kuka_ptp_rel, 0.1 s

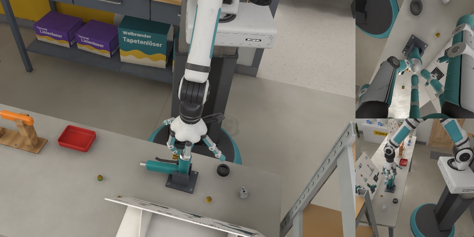R joints 12 37 109 0 34 24, 555 -101 980, 0 0 -100, 81 -59 0, 28, tips 0 -21 147, 110 -36 131, 13 18 146, -13 18 147, -112 -37 129. Torso joints 820. Base. Camera 1163 -165 1779, -68 3 -73, -1 100 6

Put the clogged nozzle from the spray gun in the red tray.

PTP_REL {A1 0.00, A2 0.08, A3 -0.07, A4 0.00, A5 -0.01, A6 0.00}
GRIP(19.8)
SET_thumb({thumb_x 0.0, thumb_y 1.8, thumb_z 0.0})
SET_middle({middle_x -1.2, middle_y -1.5, middle_z 0.0})
SET_ring({ring_x 0.9, ring_y -1.0, ring_z 0.1})
